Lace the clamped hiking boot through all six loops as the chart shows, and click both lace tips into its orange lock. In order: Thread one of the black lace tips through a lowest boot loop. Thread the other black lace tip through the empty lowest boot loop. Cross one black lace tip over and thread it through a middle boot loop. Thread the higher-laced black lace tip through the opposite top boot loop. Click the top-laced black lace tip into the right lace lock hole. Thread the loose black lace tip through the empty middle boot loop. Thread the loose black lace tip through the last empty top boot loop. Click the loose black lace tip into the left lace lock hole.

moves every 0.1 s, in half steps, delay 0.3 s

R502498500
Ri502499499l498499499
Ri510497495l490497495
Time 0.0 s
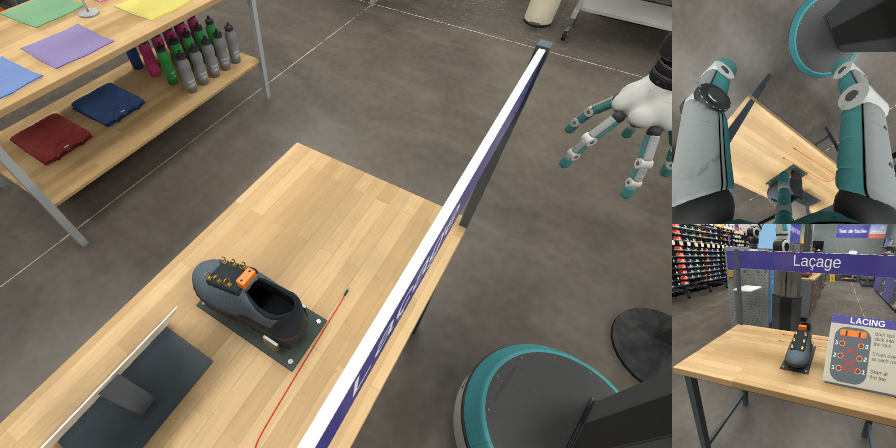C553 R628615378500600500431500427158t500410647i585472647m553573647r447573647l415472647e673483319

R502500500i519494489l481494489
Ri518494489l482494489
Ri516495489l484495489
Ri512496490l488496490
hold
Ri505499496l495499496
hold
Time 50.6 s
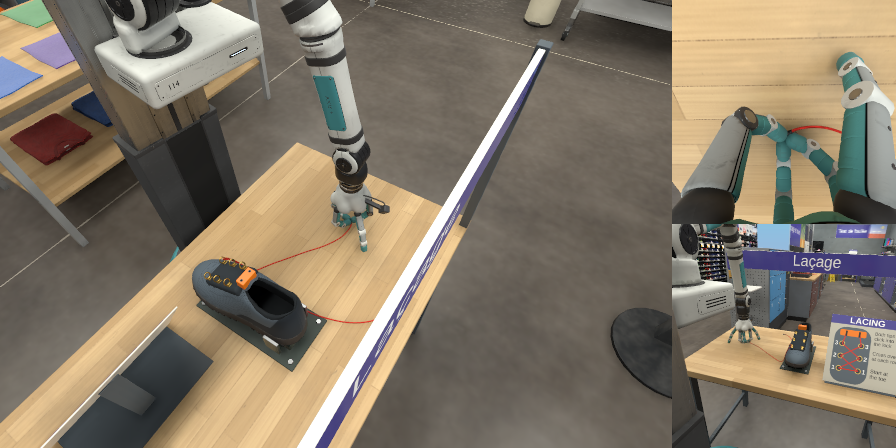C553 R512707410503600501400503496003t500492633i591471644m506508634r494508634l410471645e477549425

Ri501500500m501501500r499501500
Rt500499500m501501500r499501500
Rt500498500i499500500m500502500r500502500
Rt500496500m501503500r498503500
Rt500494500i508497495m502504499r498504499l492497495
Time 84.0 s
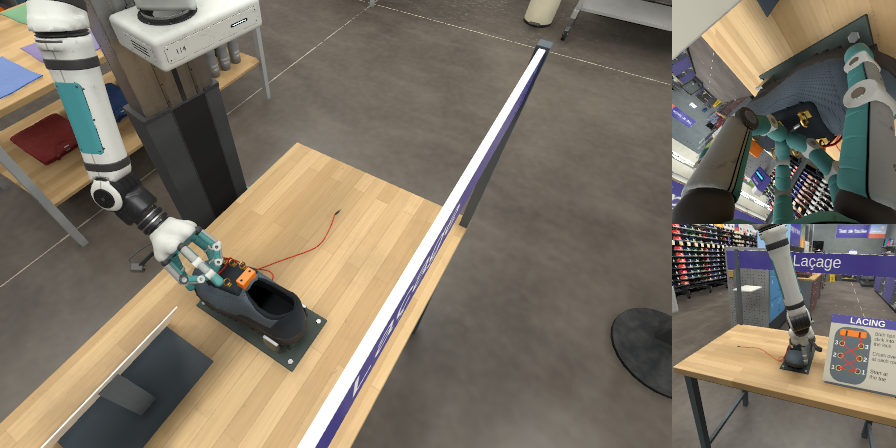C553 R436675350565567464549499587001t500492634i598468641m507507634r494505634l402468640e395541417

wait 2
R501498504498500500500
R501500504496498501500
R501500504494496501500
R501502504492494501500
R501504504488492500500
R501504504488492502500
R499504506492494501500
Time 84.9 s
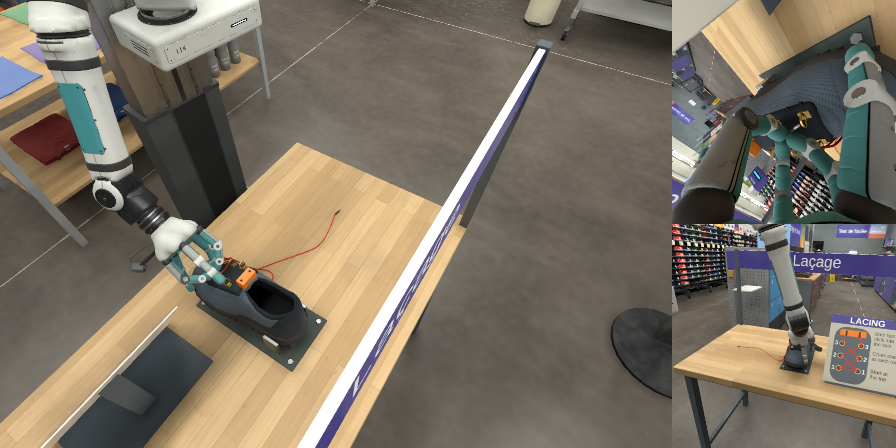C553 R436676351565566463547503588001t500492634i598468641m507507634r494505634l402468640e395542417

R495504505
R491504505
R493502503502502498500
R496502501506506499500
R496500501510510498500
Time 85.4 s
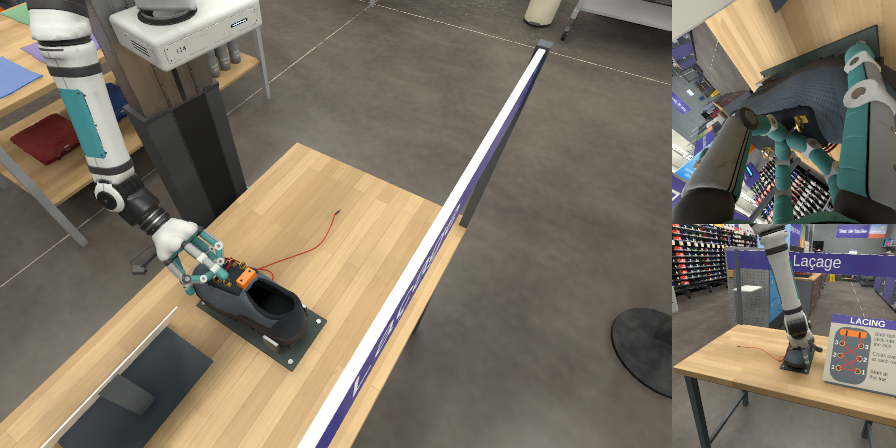C553 R436677351567564462543509590001t500492634i598468641m507507634r494505634l402468640e395544416

R496500501515514496500
R494502501519516497500
R494502501520516499500
R493500503517510507500
R495498503512502516500
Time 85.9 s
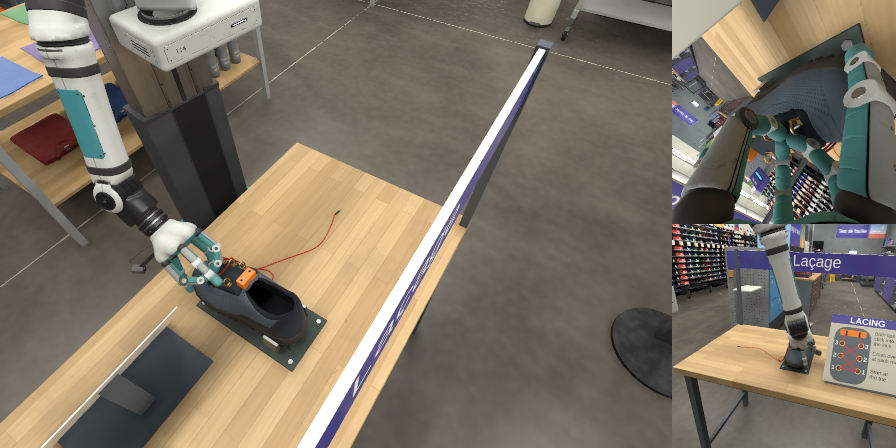C553 R434678351565566462551500586001t500492634i598468641m507507634r494505634l402468640e394544416

R497498504508498524500
R497498504508496526500t500504497
R497500506508494526500i501500499m497496497l499500499
R495498505508494526500i502499498r504498497l498500499
R495498505506494523500i503499498l497499498
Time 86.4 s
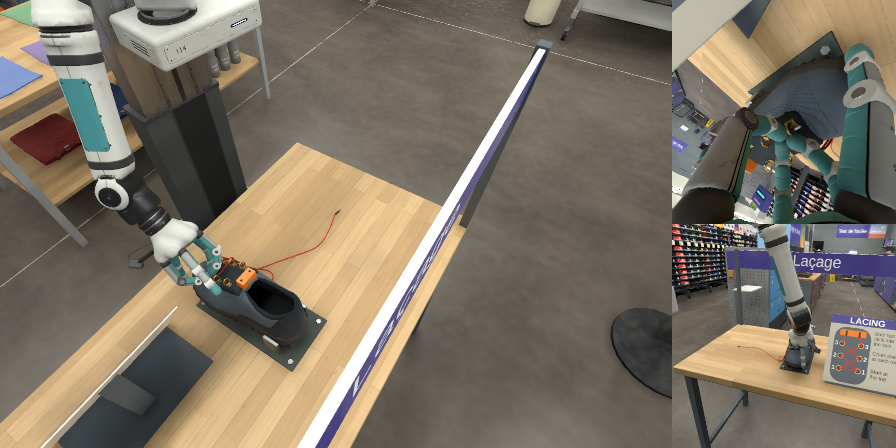C553 R433679351554578468555496583001t500492634i598468641m506508634r494505634l402468640e397540418

R495498503505494519500
R495498503502496512500
R495498503501498506500l499500499
R495498503502500502500
Ri499500501m498494496l501500501
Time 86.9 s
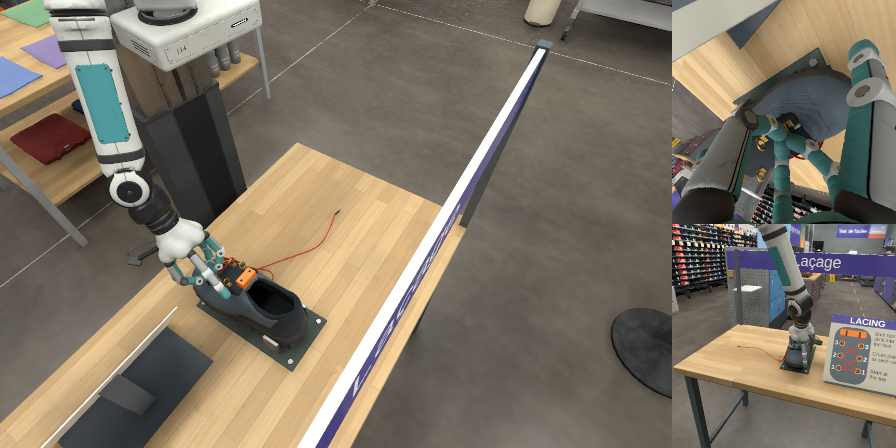C553 R432679352539589475551502586001t500492634i601467639m504509635r493505635l400467639e403537420

Ri498501501r505497496l502501501
Rl502501502
Ri498501501l502501502
Ri499500501
hold
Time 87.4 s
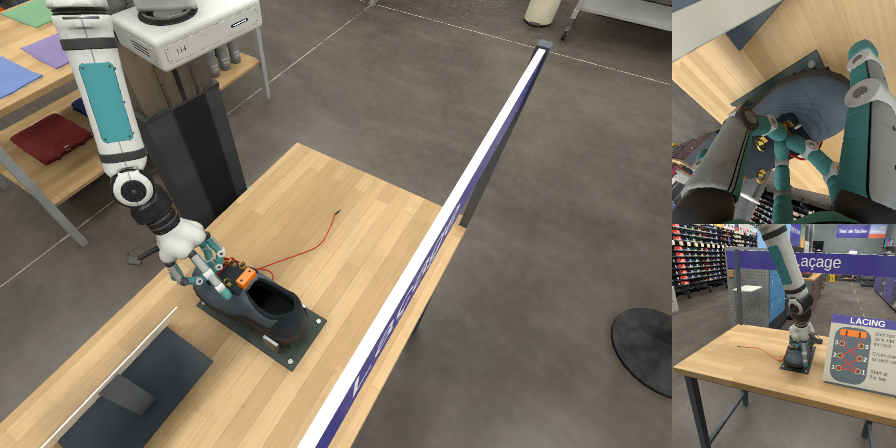C553 R432679352537590476551502586001t500492634i600467639m504509635r493505635l400467639e404536420

Rt500504496r505498497
Rt500502497i503499498m500497497r504500497l497499497
R498496502t500497498i510497493m503500498r500504498l492497494
R500496502t500493499i512496491m505503498r498508499l489496492
R500496500i510497492r498507499l488496491
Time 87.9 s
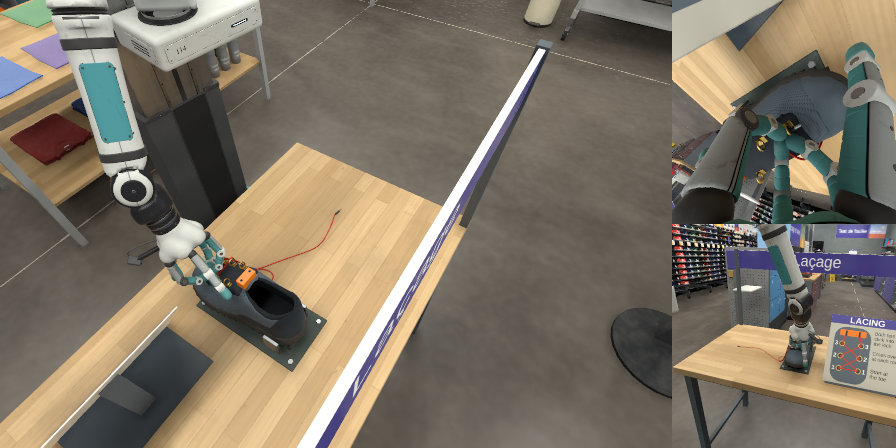C553 R432679352537590476551502586001t500492634i598468640m504509635r493504634l401468641e404536420

Rt500495500i506498494m504502499r499505500
hold
Ri504499496m503500500
Ri504499496l498499498
Ri504499496m503500501
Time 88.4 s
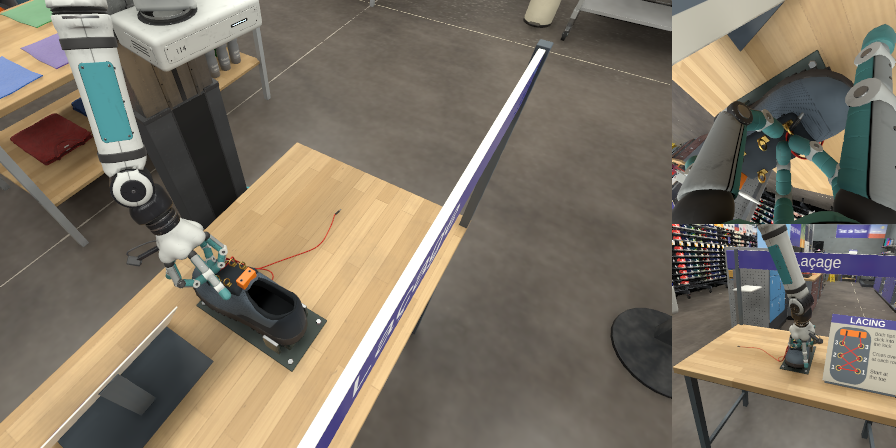C553 R432679351537590476551502586013t500485633i610464632m507512632r491512633l389464631e404536420

Ri504499496
Rl499500499
Ri504499496m500499500
Rm499500500
hold
Rm498500500
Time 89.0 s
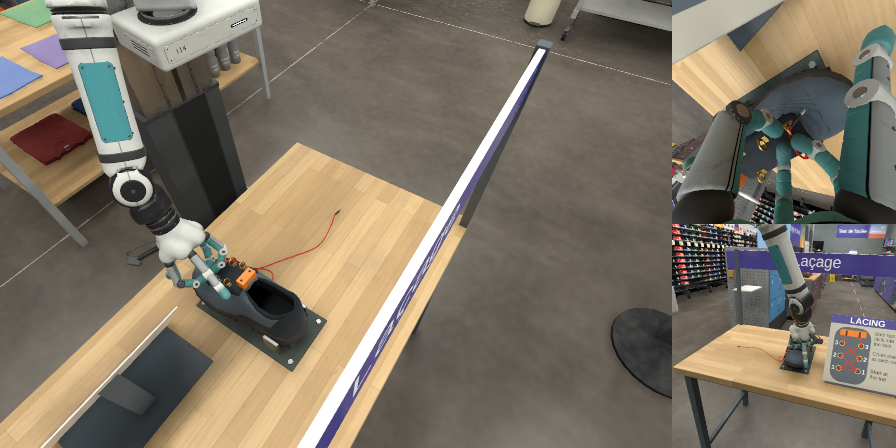C553 R432679351537590476551502586015t500485632i610465632m510513633r491512633l387463629e404536420

Rl498499498
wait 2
R495490505l499500499
R493482507498498502500
R488474510496490501500
R484468512491478503500
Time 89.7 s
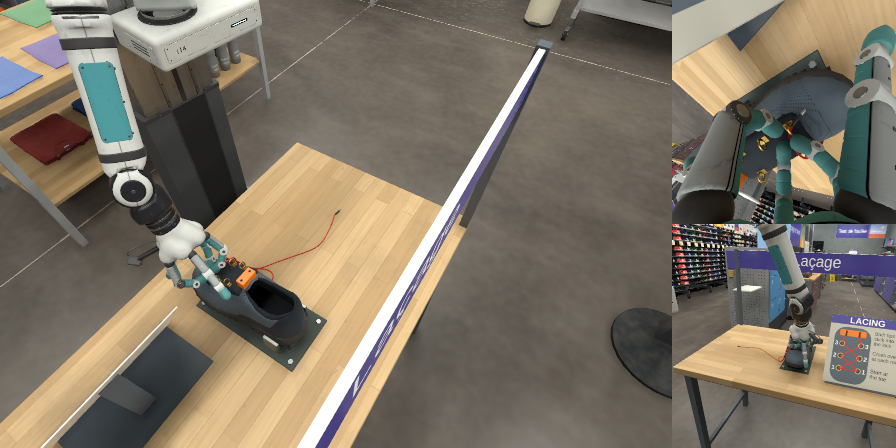C553 R432679351537590476551502586014t500485632i610465632m509513633r491512633l388463630e404536420

R486472510481456507500
R491482509472436510500l498499498
R493490507468426511500
R493490505466422511500
R491494505462422510500l499500499
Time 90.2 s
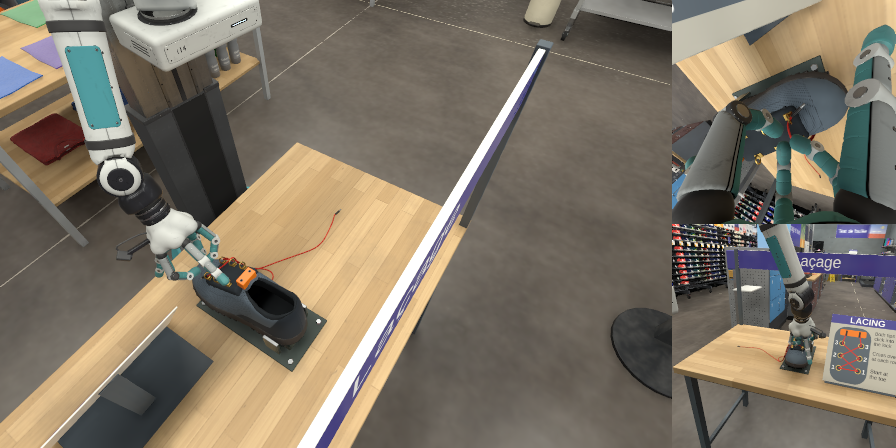C553 R430673353538589476540508591014t500485632i610465632m509513633r491512633l389464631e401531423

R489498506460422510500
R487504506460422512500
R487504506458424512500
R487504506456424509500
R487506506456426509500l498499498
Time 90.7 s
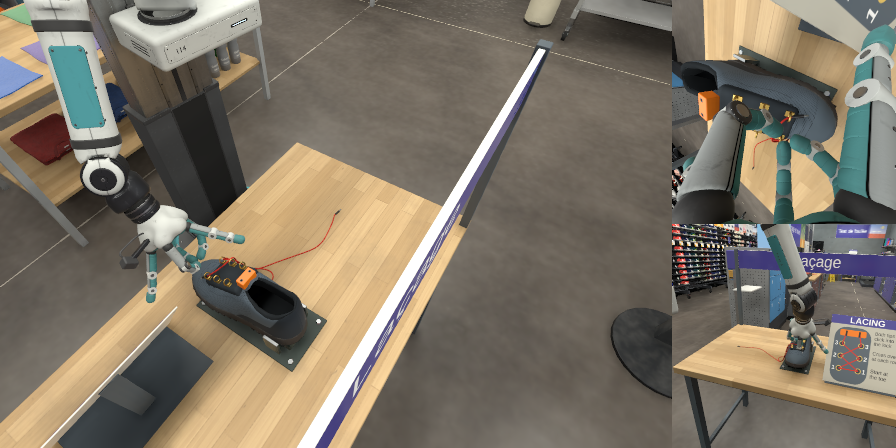C553 R428671354547586477465541584014t500485632i610465632m509513633r491512633l388464630e397531423

R489506506454426509500
R493506507450424508500
R497504506448424508500l499500499
R505506505446424510500
R509506505444424509500
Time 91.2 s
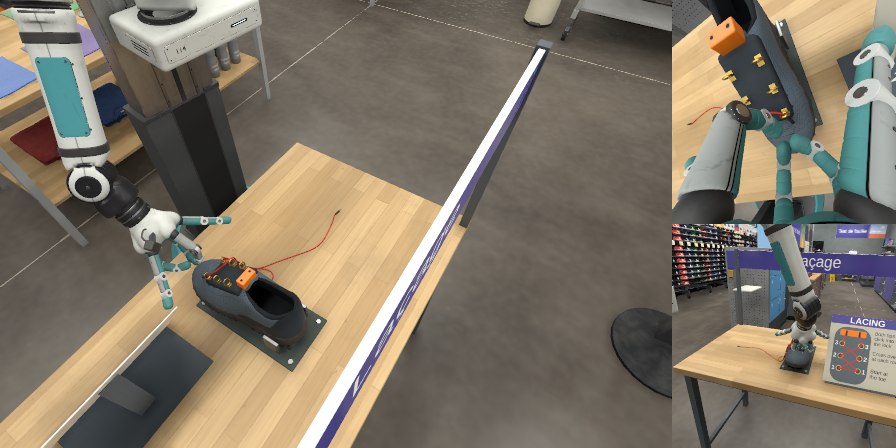C553 R425673355554582479421558520014t500485632i610465632m509513633r491512633l388463630e393535421

R509504505444430507500
R509504505448436506500l498499498
R507504505457448505500
R506502503467460503500
R504500503477474503500l499500499
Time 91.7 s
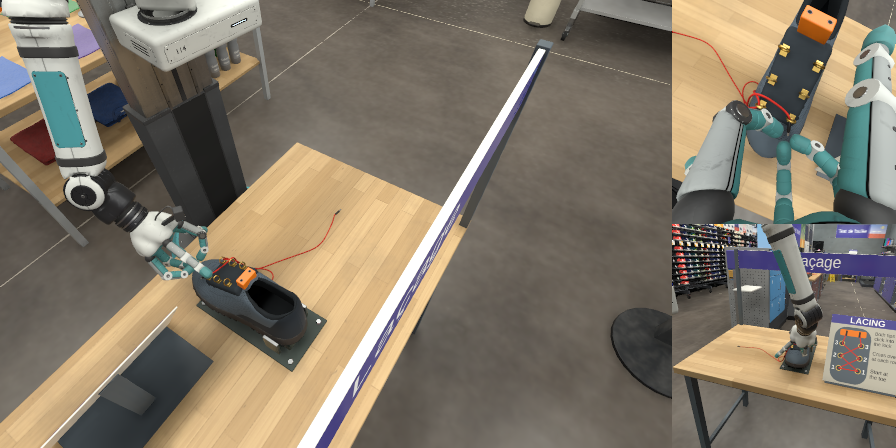C553 R426675356562576480432540439014t500485632i610465632m509513633r491512633l389464631e391539419

R502498502488484502500
R501498504494492501500
hold
hold
hold
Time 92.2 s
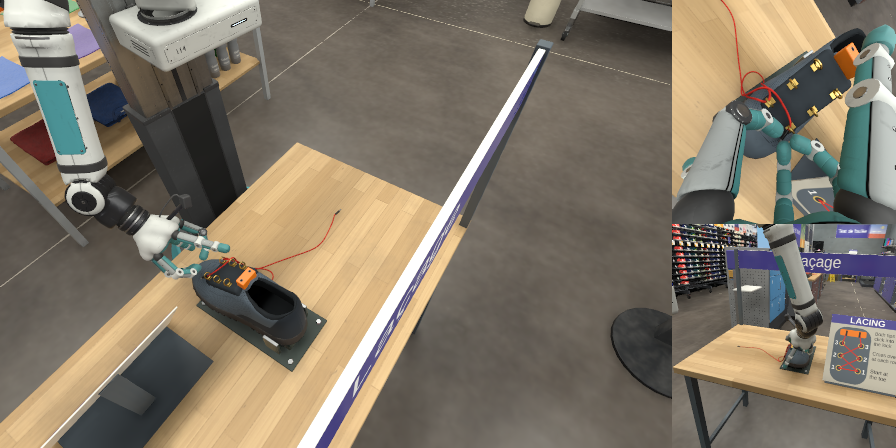C553 R428676356566573481455518412014t500485632i610465632m509513633r491512633l387463629e390541418

R498498502502502502500
R498500500503502507500
R497504495504504511500
R497506493506506515500
R495508493507506517500
R495510491509506520500
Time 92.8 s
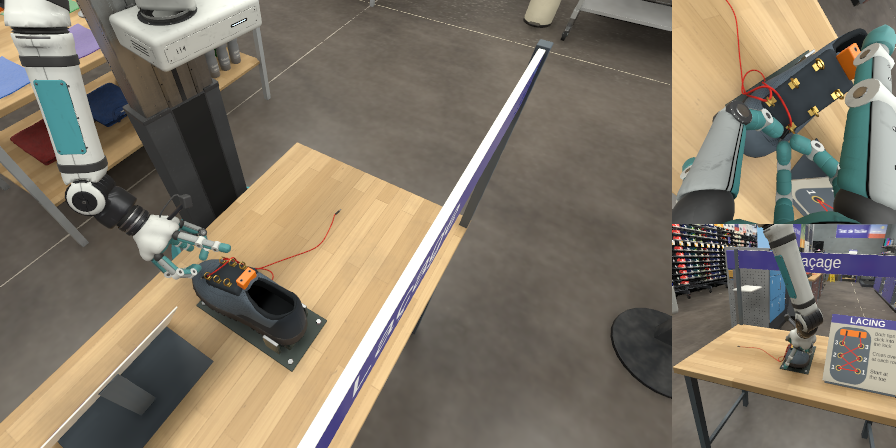C553 R428676356565574482456516412014t500485632i610465632m509513633r491512633l387463629e390541418

R497512491508506515500
R501512494504504511500
R507514497501502506500
R509514497
R508512501
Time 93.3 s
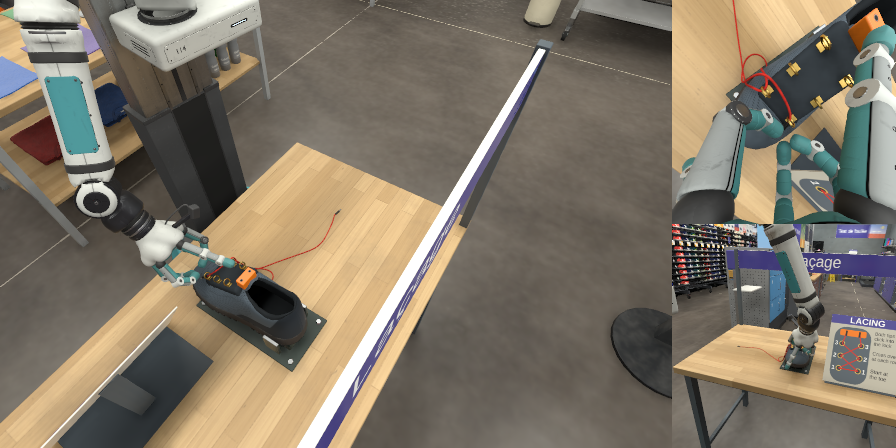C553 R426680353552584484449515415014t500485632i610465632m509513633r491512633l387463629e395541418

R506508501
hold
hold
R500498502
hold
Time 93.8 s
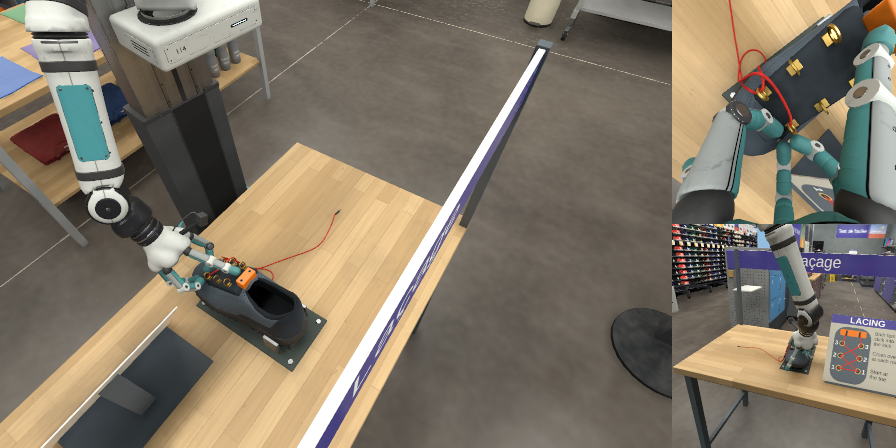C553 R428684352550585484448514416014t500485632i610465632m509513633r491512633l387463629e397543416

hold
hold
Rt500503500i503499497m498497500r502497500
Rt500505500m497495500r503496500
Rr503496500
Rt500505500m497495499r503495499
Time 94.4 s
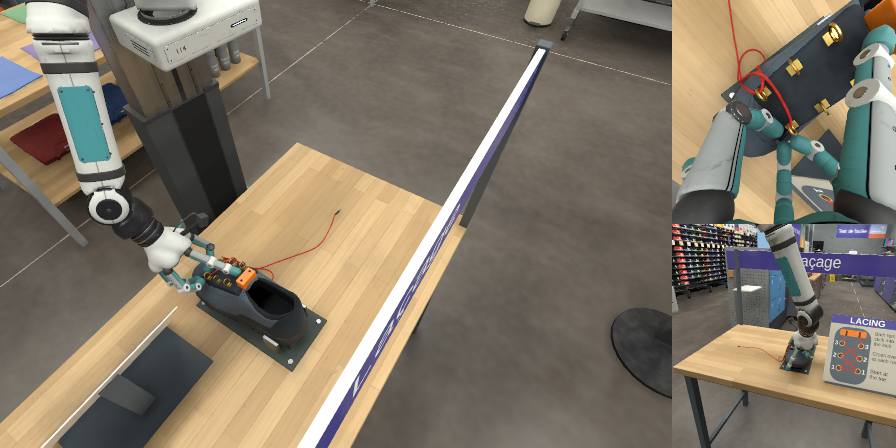C553 R428684352550585484448514416014t500485632i610465632m509513633r491512633l387463629e397544416

Rt500505500m496495500r504495500
Rt500505500m496495501r501500499
Rt500501499m498499498r502498497l501500501
Rt500502497i501499499m498498496r503497496l504501503
Rt500504497i498500502m497496496r505494496l506502505
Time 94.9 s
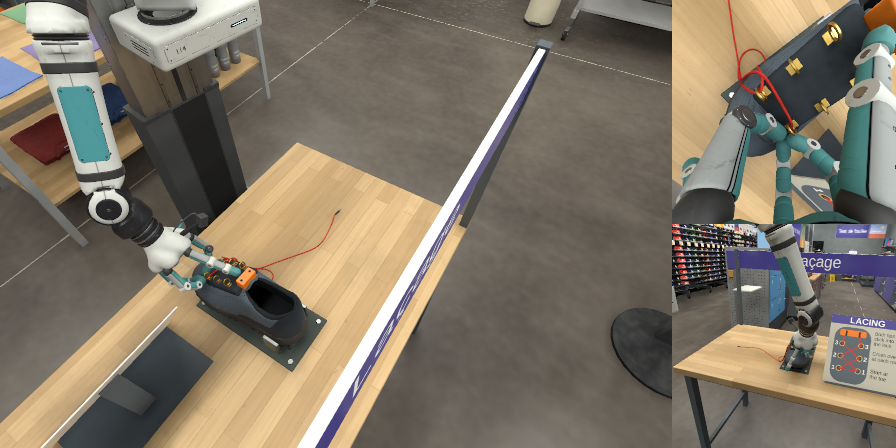C553 R428684352550585484448514416004t500491633i610465632m507508633r493508634l387463629e396544416

Rt500504498i497501502m497496497r504495497l506502505
Rl506502505
Ri498501502m496496497r504496497l506502504
Ri494502504m496496496r504495496l506502505
R499496504502500500500t500506496m495495495r506494495l506502504
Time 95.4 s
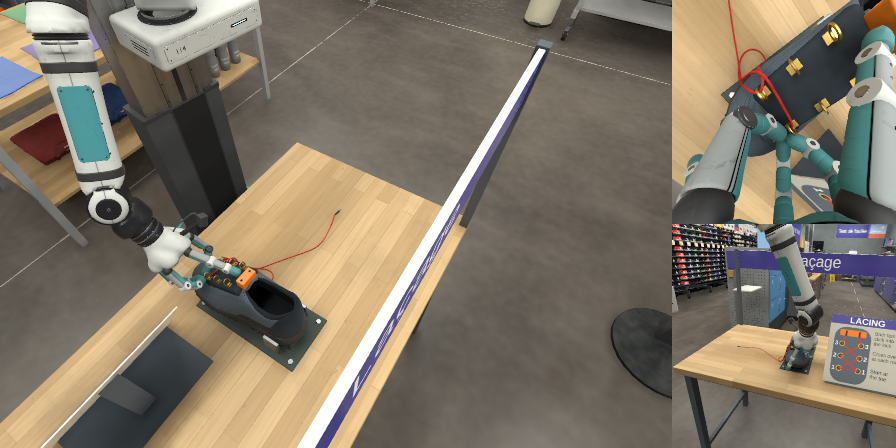C553 R428684352550585484448514416003t500491633i609465633m506507634r493508634l391465633e396544416

R495488507502504500500t500508495i494502504m494494494r506493494l506502504
R488474512504508501500t500507495i493502504m495494494l506502504
R479458517508512501500t500506496i493502504m495495495r505494495l507502504
R493442519512514500500i493502504l507502504
R527432520514512500500i494502503
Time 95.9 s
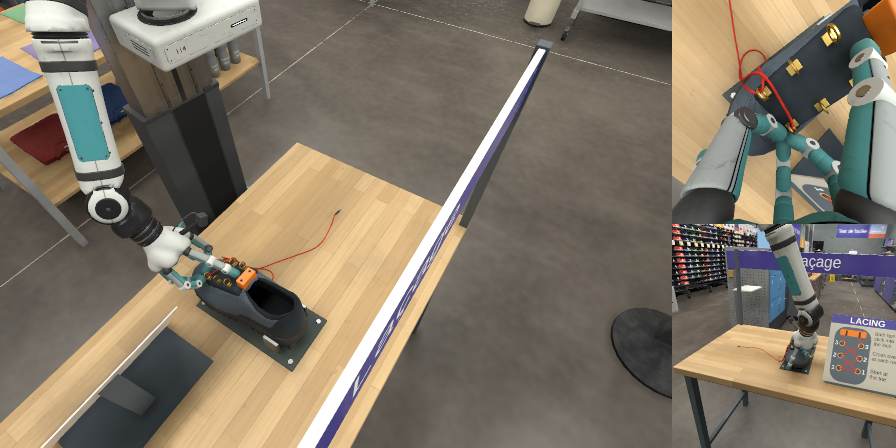C553 R428683353549586485448515416003t500491633i601467638m506507634r493508635l399467639e396543417

R562430518514508502500t500506495i494502503m495494494r505494494l504501502
R587432516512504504500t500505496m495495495l503501501
R595436515510504504500
R597436513508504503500t500506495m495494494r506493494
R597440515508502503500t500507495
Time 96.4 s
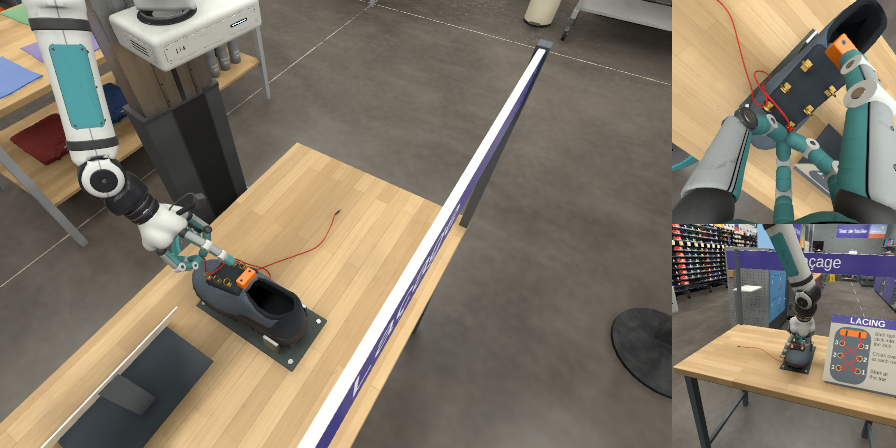C553 R432668357547587488438523425002t500492633i592470643m506507635r494508635l409470644e400530424

R600446522507502505500t500507494m494493493r506493493
R603460528509502505500
R605478539511502508500
R607492543511504508500
R606500547509504507500
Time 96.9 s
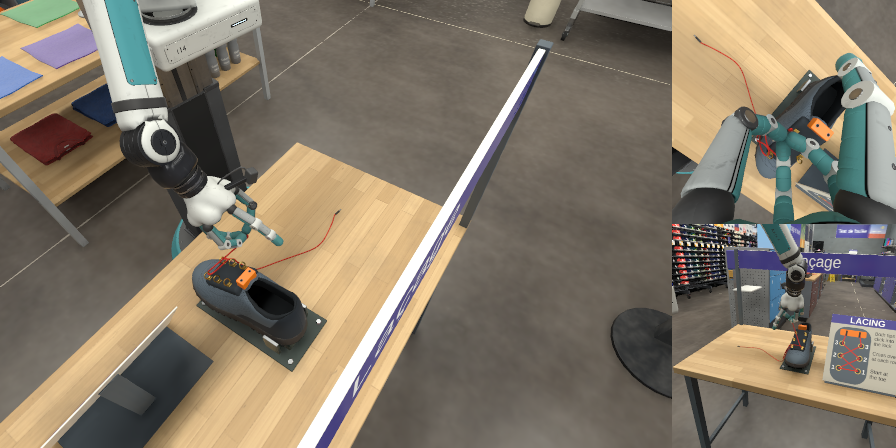C553 R458653361543590493435526428002t500492633i590471645m506507635r494508635l411471645e413521432

R604502549507504507500
R603502551507504509500
R603506551507506509500
R602512548504508511500
R578536532504518513500t500506495m495494494r506494494
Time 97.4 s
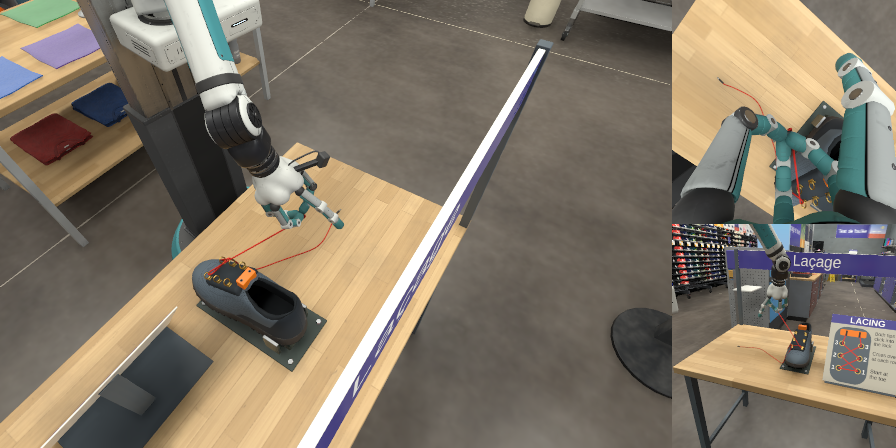C553 R484651371536593500431527433002t500492633i590471645m506507635r494508635l411471645e429522438

R539570510507530517500t500507495m495493494r506493494
R500596490509536520500t500506495m495494494
R471602475507538519500t500507495m495493494
R458600471505538517500r506493493
R454598469502538514500
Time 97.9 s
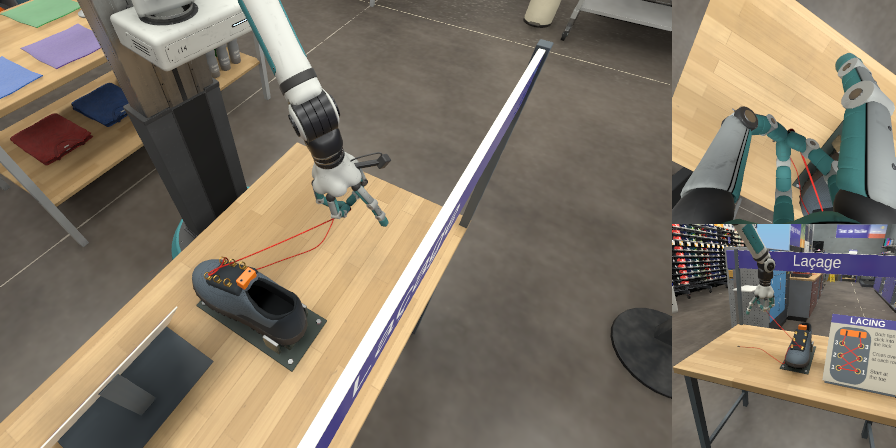C553 R509660382523597502419520445002t500492633i590471645m506507635r494508635l411471645e444532440

R456596471500538514500t500507494m494493493
R460592473500536514500
R467582479498528512500
R473568490498520510500
R483552505497512506500
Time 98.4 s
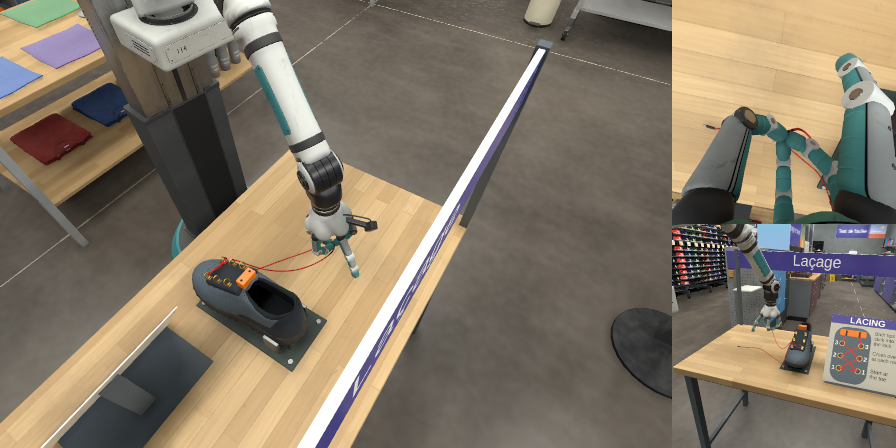C553 R499687374508600502403508478002t500492633i590471645m506507635r494508635l411471645e449553431

R491540519498506502500t500506495m495494494r505494494
R496526526t500505496m495495495
R496514526
R499504518
hold
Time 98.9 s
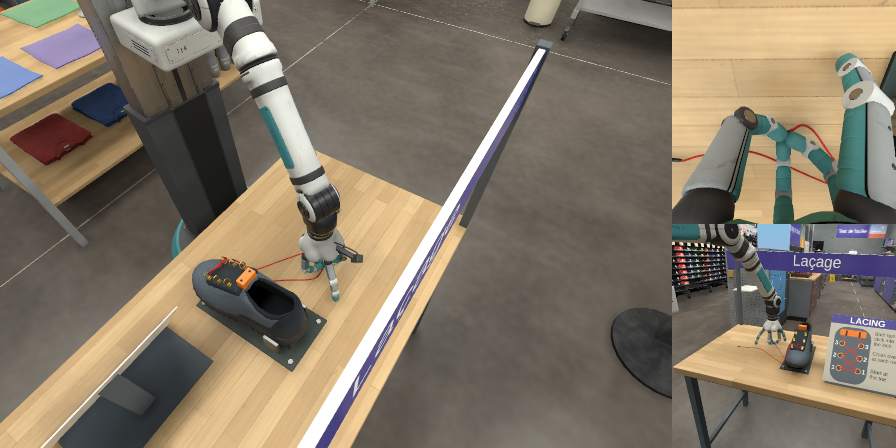C553 R493705373500600500400500495002t500492633i590471645m506507635r494508635l411471645e450568428

hold
hold
hold
hold
R496500499
hold
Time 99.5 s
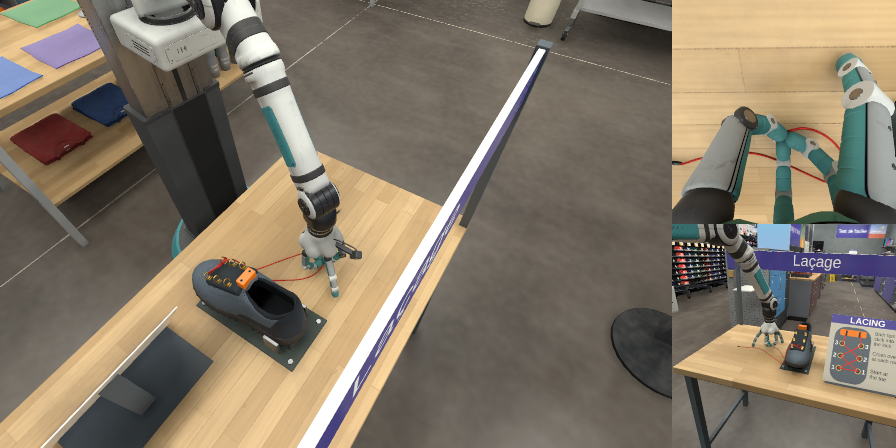C553 R493707377500600500400500495002t500492633i590471645m506507635r494508635l411471645e451567429

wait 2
R498504500t500504496i502500499m496496495r504495495l498500499
R498510500t500500498i508498496m499499497r502499496l495499498
R498510502t500495499i517494490m502503498r499503497l486496492
R498510502t500494500i519494487m503505499r498505498l486495491
Rt500494500i516495488r498504499l488496492
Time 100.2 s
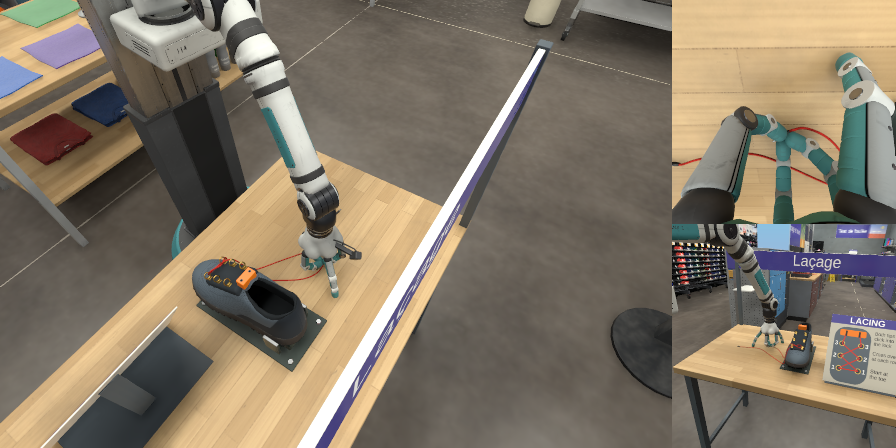C553 R493708377501600500400501495002t500492633i590471644m506507634r494507635l409470644e451568429

R500502502500500502500i512496490l491497493
R498498502t500499500i506498495l489496490
Ri502499499l492498494
Rl496499497
hold
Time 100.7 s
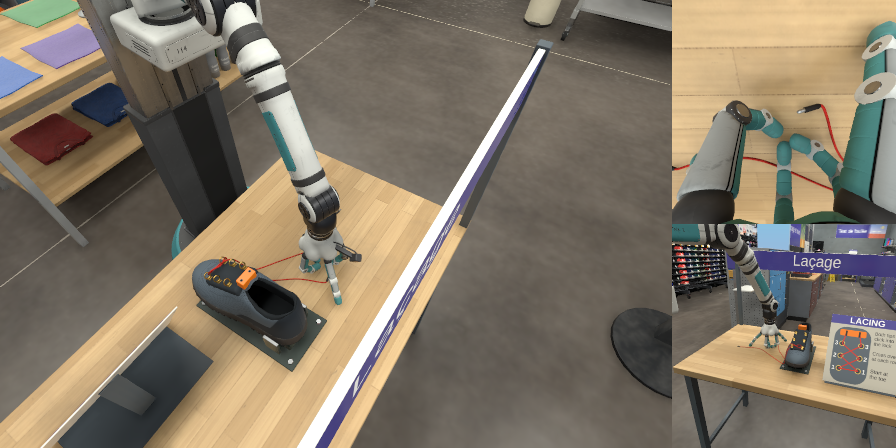C553 R493710377500600500400500495014t500485632i613463629m509512633r492512632l393465634e451570429

hold
hold
Ri501500499
hold
hold
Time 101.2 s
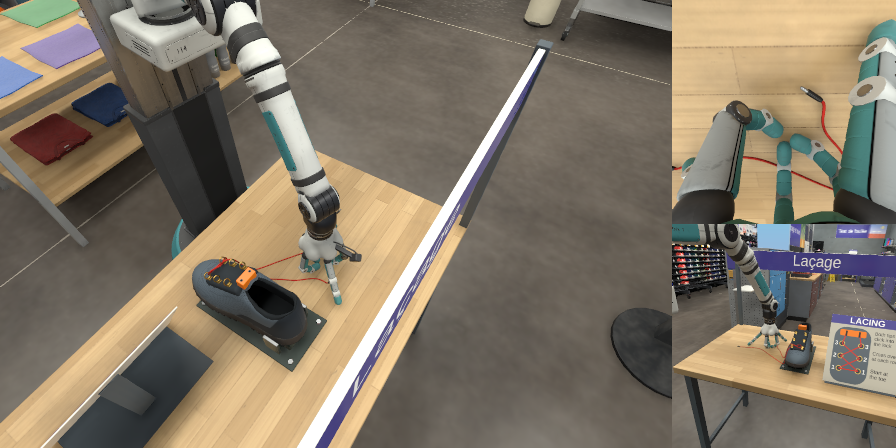C553 R493709377500600500400500495014t500485632i612463630m509512633r491512632l387463629e451569429

hold
hold
hold
hold
hold
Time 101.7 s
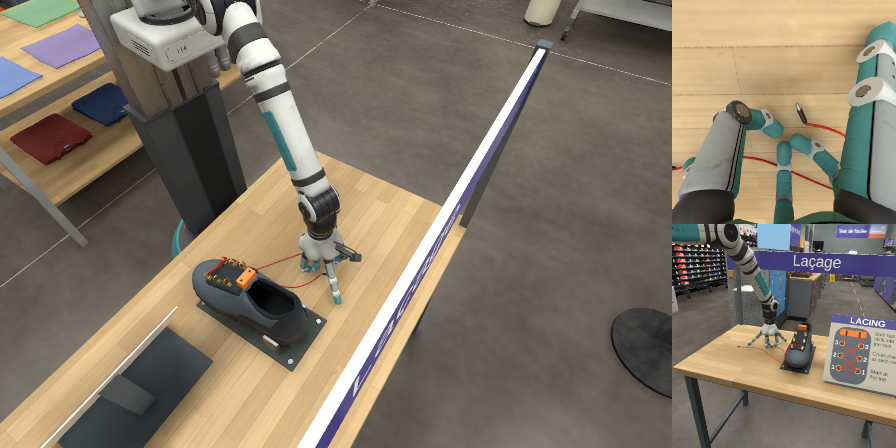C553 R493709377500600500400500495014t500485632i611464631m509512633r491512632l387463629e451569429

hold
hold
hold
hold
hold
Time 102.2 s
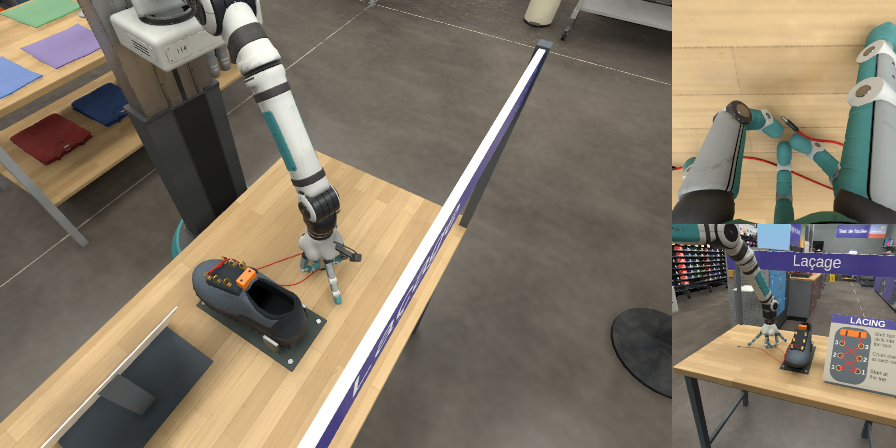C553 R493709377500600500400500495014t500485632i611464631m509512633r491512632l387463629e451569429

hold
hold
hold
hold
hold
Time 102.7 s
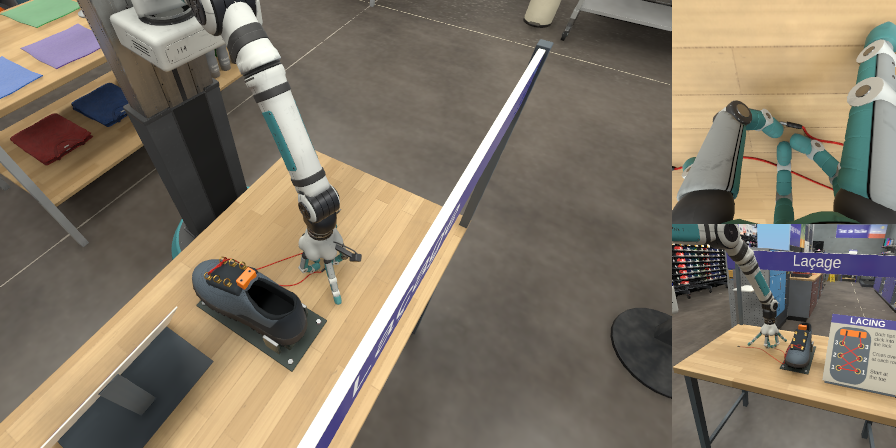C553 R493709377500600500400500495014t500485632i611464631m509512633r491512632l387463629e451569429

hold
hold
R500492502
R500484502
R498478500500506500500
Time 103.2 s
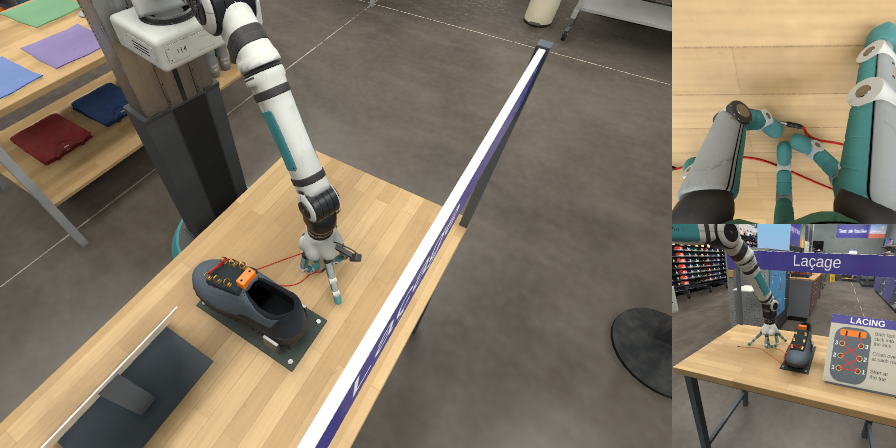C553 R493709377500600500400500495014t500485632i611464631m509512633r491512632l387463629e451569429

R498476500500512500500
R500480500500522500500
R502486498500532500500
R502490498500536500500
R502490498498538500500
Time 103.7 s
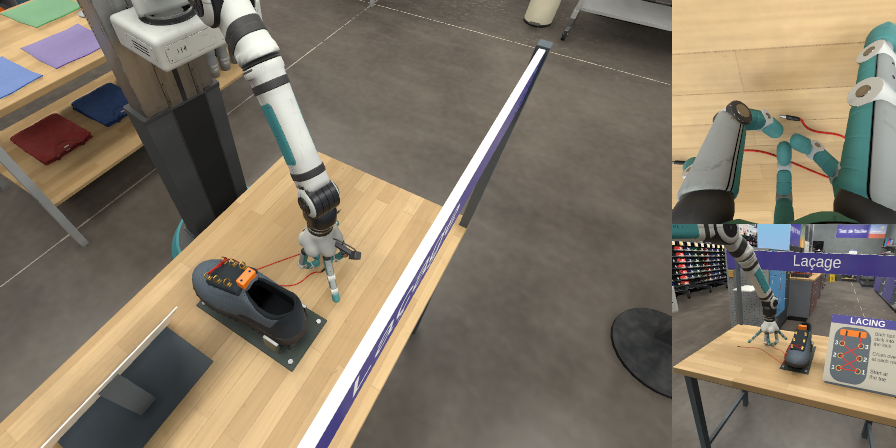C553 R493706377500600500400500500014t500485632i611464631m509512633r491512632l387463629e451566429

R500490500498534500500
R500492500500526498500
R500494500500516498500
R500496500500510500500
hold
